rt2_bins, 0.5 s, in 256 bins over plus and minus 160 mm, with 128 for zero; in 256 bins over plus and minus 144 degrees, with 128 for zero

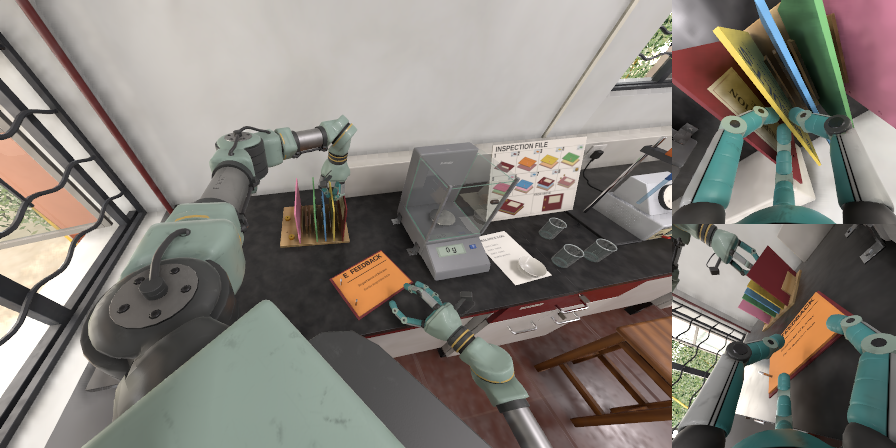R 457 124 942, 23 97 -9, 7 -11 -99, 69, tips 0 -8 147, 51 31 146, -52 30 147. L 551 508 1026, 1 15 -99, -75 66 9, 12, tips 0 15 147, 12 -7 147, -12 -7 147. Base. Head 43 45. Camera 86 58 1528, 51 48 -71, 68 -73 0

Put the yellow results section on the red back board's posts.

0 118 120 178 141 129 141 132 128 128 128 128 128 128 128 128 128 128 128 128 128 128 128 255 128 123 126 120 132 125 134 131 125 128 128 128 128 128
